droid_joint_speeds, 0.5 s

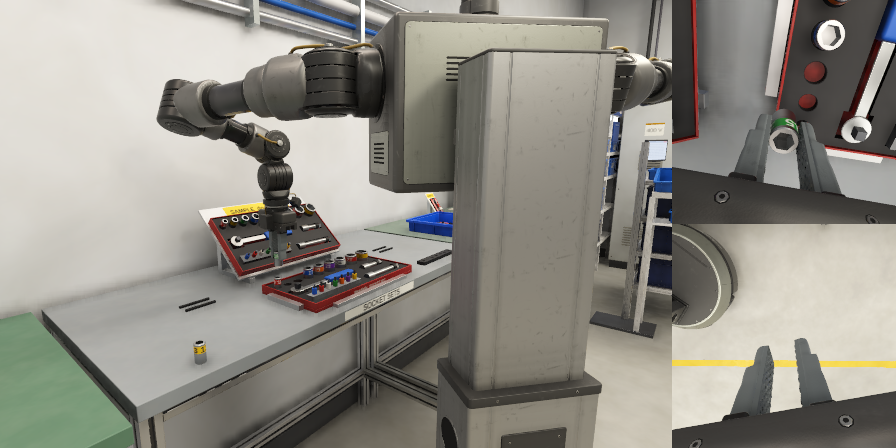R joints 105 65 -116 124 -77 -1 96, 395 -415 1062, 0 0 -100, 79 -61 0, 21. L joints 89 55 -113 119 -69 -12 98, 412 361 977, 1 0 -100, -81 -58 -1, 23. Torso joints 881. Base. Camera -654 363 1255, 97 -15 -18, -15 -99 -2

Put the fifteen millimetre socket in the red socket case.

[0.01, 0.00, 0.00, 0.01, -0.01, 0.00, 0.01, 0.81, -0.17, -0.26, -0.05, -0.11, 0.12, -0.13, 0.21, 0.89, -0.002, 0.000, 0.000, 0.000]
